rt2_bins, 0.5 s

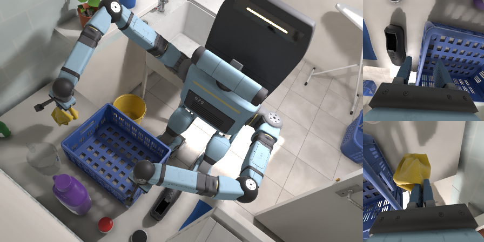R 610 -519 1094, 0 -29 -96, 1 -96 29, 6. L 664 -22 1066, 0 0 -100, 0 -100 0, 50. Camera 935 116 2107, -52 -15 -84, -56 80 20

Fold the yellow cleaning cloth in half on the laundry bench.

0 128 128 168 128 128 128 242 128 128 168 128 128 128 119
